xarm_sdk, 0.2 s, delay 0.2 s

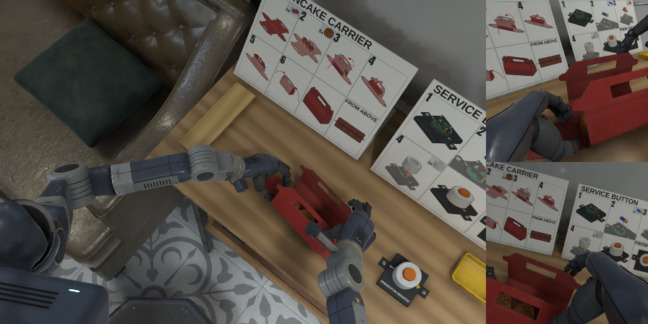R 603 -108 105, 15 42 -90, 99 -4 15, 84, tips 15 -6 125, 23 93 125, 7 92 125, -10 40 66, -21 39 59. L 575 61 19, 7 -56 -83, -99 4 -11, 32, tips 16 -23 124, 24 -70 125, 7 -71 125, -10 -40 66, -22 -40 60. Base. Camera 202 -188 1291, 26 26 -93, 73 -69 1
right.set_servo_cartesian([602.5, -107.8, 105.5, 170.6, -24.8, 91.5])
right.set_gripper_position(743)
right.move_thumb(14.7, -6.2, 124.5)
right.move_index(23.5, 92.9, 125.4)
right.move_middle(6.6, 92.4, 125.3)
right.move_ring(-9.7, 40.0, 65.8)
right.move_little(-21.4, 38.8, 59.4)
left.set_servo_cartesian([574.9, 60.5, 19.1, -172.5, -33.3, -96.7])
left.set_gripper_position(285)
left.move_thumb(15.6, -23.3, 124.5)
left.move_index(23.7, -70.4, 125.2)
left.move_middle(6.7, -70.6, 124.8)
left.move_ring(-9.8, -40.0, 65.8)
left.move_little(-21.6, -39.6, 59.7)
base.move(0.0, 0.0, 0.0)

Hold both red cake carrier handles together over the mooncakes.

right.set_servo_cartesian([598.1, -107.4, 99.7, 177.3, -24.9, 88.7])
right.set_gripper_position(696)
right.move_thumb(15.2, -7.4, 124.5)
right.move_index(23.4, 85.8, 125.4)
right.move_middle(6.6, 85.4, 125.3)
right.move_ring(-9.7, 39.9, 66.0)
right.move_little(-21.0, 39.1, 59.5)
left.set_servo_cartesian([574.1, 59.8, 10.8, -172.4, -32.9, -96.7])
left.set_gripper_position(314)
left.move_thumb(11.8, -21.3, 123.9)
left.move_index(23.7, -69.5, 125.2)
left.move_middle(6.2, -69.6, 124.8)
left.move_ring(-9.9, -40.2, 65.5)
left.move_little(-21.4, -39.6, 59.8)
